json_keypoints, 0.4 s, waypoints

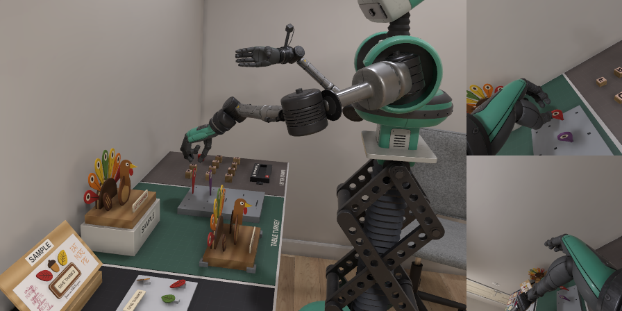R 471 -200 458, 16 99 -1, 99 -16 -5, 96, tips 15 -12 123, 21 106 124, 4 106 125, -13 107 122, -28 104 102. L 584 110 146, 13 -15 -98, -99 -7 -12, 14, tips 15 -32 124, 24 -61 126, 6 -61 125, -10 -40 66, -22 -39 60. Base. Camera 202 1407 589, 19 -93 -30, -98 -21 5
{"right": {"points": [451.8, -318.5, 459.1, 413.7, -190.8, 460.4, 528.0, -209.3, 454.7], "thumb": [14.9, -12.0, 123.1], "index": [21.1, 105.7, 124.2], "middle": [3.9, 106.3, 125.3], "ring": [-12.5, 106.7, 121.6], "little": [-28.1, 104.4, 102.2]}, "left": {"points": [568.6, 128.3, 263.1, 567.4, 108.8, 143.5, 600.9, 111.3, 147.6], "thumb": [15.1, -32.4, 124.3], "index": [24.0, -61.4, 125.6], "middle": [6.3, -61.1, 125.2], "ring": [-9.5, -40.2, 65.9], "little": [-21.6, -39.2, 59.7]}, "base": [0.0, 0.0, 0.000]}

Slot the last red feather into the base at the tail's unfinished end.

{"right": {"points": [451.6, -318.4, 459.1, 413.5, -190.7, 460.4, 527.9, -209.1, 454.8]}, "left": {"points": [575.6, 127.4, 210.0, 571.5, 103.9, 91.2, 605.3, 106.5, 94.4], "thumb": [15.1, -31.9, 124.3], "index": [24.0, -61.9, 125.7], "middle": [6.3, -60.9, 125.2], "ring": [-9.6, -40.3, 65.9], "little": [-21.3, -39.2, 59.0]}, "base": [-0.2, 0.0, 0.000]}
